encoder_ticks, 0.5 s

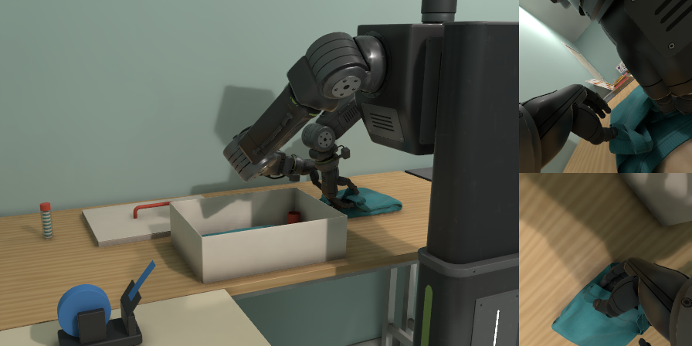R joints 88 -1 -127 88 89 -76 1, 392 -49 55, 0 -87 -50, 0 50 -87, 22, tips 13 22 104, 18 57 105, 3 57 105, -11 57 102, -23 59 92. L joints 44 21 -63 66 127 -50 -92, 507 -48 63, 0 -60 -80, 0 80 -60, 25, tips 12 -21 104, 18 -58 105, 3 -58 105, -11 -58 103, -23 -59 92. Torso joints 751. Base. Camera -817 755 492, 89 -39 -25, -40 -92 0
3050,2032,607,3051,3063,1181,2054,22,13,22,104,18,57,105,3,57,105,-11,57,102,-23,59,92,2545,2282,1332,2795,3488,1482,1004,25,12,-21,104,18,-58,105,3,-58,105,-11,-58,103,-23,-59,92,751,0,0,2048

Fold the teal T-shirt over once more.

3050,2039,666,3061,3048,1197,2069,23,13,22,104,18,57,105,3,56,105,-11,57,102,-23,59,92,2582,2353,1291,2867,3467,1498,1079,25,12,-20,104,18,-58,105,3,-58,105,-10,-58,103,-23,-59,92,751,0,0,2048
